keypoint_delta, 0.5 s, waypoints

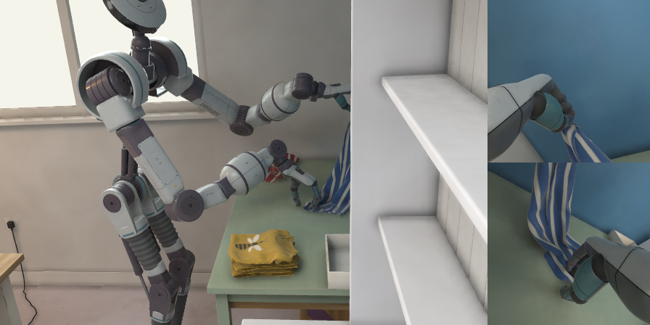R 191 884 1847, 1 100 0, 91 -1 -42, 38, tips 21 29 154, 30 87 155, 6 87 155. L 426 534 1931, 58 81 3, -81 58 -4, 0, tips 18 -49 153, 29 -63 155, 6 -65 154. Base. Camera 1685, -2 35 94, 100 7 0

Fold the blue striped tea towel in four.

R500502501506500495494500501t500505500i500495499m500496500 L500500500t507470487i499523489m501509496 B500500500
